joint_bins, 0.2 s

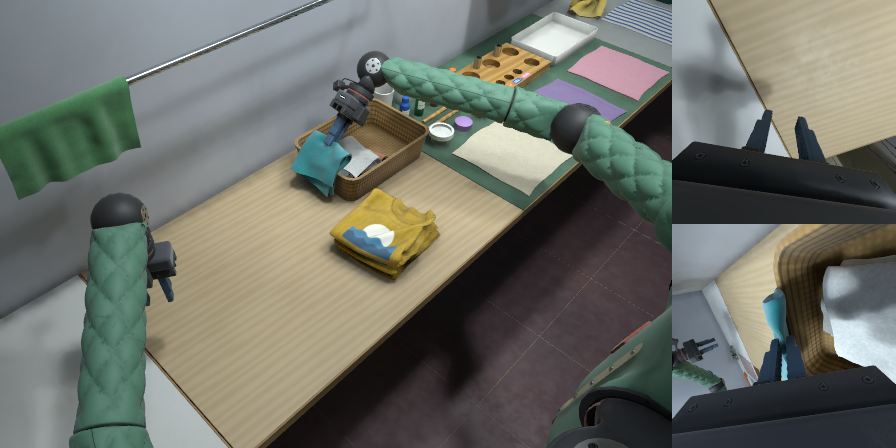R joints 73 39 -67 70 115 -75 24, 964 -213 136, 0 72 -69, 0 -69 -72, 9. L joints 72 52 -63 91 84 -102 2, 838 375 153, -5 -7 -100, -57 -82 9, 33. Torso joints 613. Base. Camera 144 620 1027, 48 -51 -71, -71 -70 2

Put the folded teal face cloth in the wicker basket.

126 130 129 125 128 125 123 11 128 128 128 128 128 128 128 77 128 128 128 128
